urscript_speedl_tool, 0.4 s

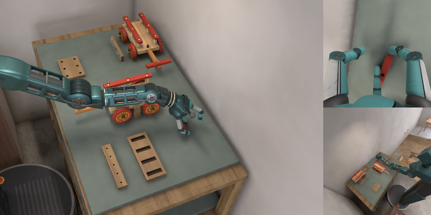R 204 1191 939, 49 87 -6, -87 48 -12, 63, tips 0 -40 152, 34 20 152, -35 20 152. Base. Camera 2040, 5 76 65, 100 -7 0

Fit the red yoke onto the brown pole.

speedl(in_tool([0.017, 0.052, -0.026, -0.16, 0.11, 0.06]), a=5)
rq_move(145)
set_thumb([0.000, 0.000, 0.000])
set_index([0.000, 0.000, 0.000])
set_middle([0.000, 0.000, 0.000])
set_base([0.000, 0.000, 0.000])
